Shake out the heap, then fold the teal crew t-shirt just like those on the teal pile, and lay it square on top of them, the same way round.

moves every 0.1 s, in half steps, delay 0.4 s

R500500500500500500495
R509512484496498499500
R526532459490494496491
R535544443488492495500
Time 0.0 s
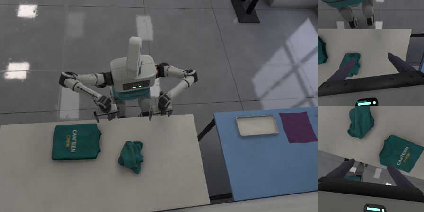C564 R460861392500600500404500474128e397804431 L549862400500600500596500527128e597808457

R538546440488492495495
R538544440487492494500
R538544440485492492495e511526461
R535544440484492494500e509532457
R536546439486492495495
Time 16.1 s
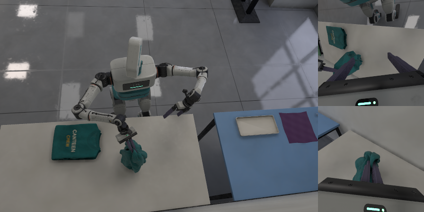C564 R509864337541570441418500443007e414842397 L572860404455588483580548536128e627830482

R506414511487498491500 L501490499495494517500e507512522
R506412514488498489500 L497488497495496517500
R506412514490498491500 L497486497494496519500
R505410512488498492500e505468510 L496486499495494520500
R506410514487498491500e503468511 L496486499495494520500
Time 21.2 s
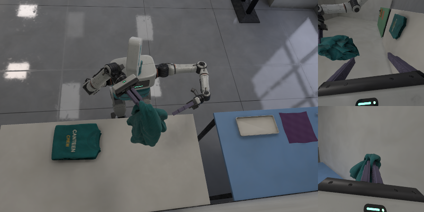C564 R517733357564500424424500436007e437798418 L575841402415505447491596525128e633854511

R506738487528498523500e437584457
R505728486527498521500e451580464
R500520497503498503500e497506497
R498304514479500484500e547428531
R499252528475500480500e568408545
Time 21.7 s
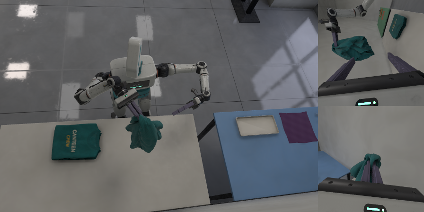C564 R518782353563523426424500436007e419817405 L575841402415505447491596524128e633853511

R498296523478500483500e563422546
R495320509479500484500e565430550
R496376507485500487500
R502512504499500499500
R504628490512500511500
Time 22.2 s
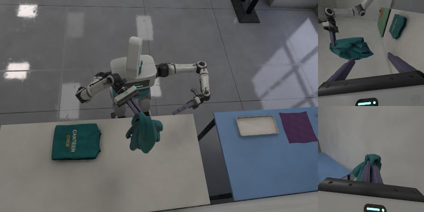C564 R517753356565510424424500435007e429806411 L575841402415505447490596525128e633854511

R499674480518500513500e437566454
R502710483521500519500e433576458
R505760486528500525500e437592457 L500498503
R502658491
R499418504493498493500
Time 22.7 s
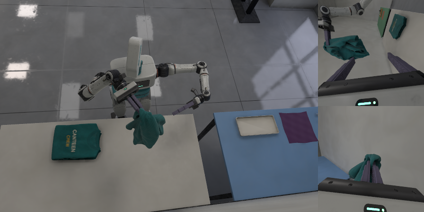C564 R517761354564513424424500435007e425810408 L575841401415505447491596525128e633854511

R498266523476498481500e557412538
R500270527476500481500e563410549
R498308517478500483500e563426549
R495328509481500483500e566434552
R497428506491500492500e525472523
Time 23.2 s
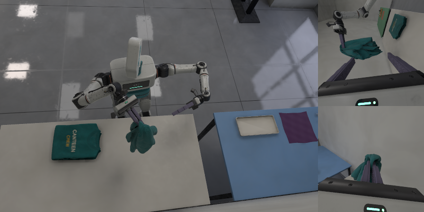C564 R517770354564518425424500435007e423813407 L575841402415505447491596525128e633853511

R503568500505500507500e466530475
R502654483513502512500e438564449
R502684480519500515500e438572452
R505730486527498521500e438584455
R506750487528500525500e444588460
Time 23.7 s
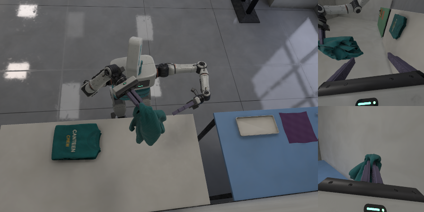C564 R517745357565507424424499435007e431803413 L575840402415505447490597524128e633854511

R501570496507500507500e487522491
R499334513484498485500e540440525
R499250528475498480500e565408542
R499286526478500483500e563418546
R495318512479500484500e563430549
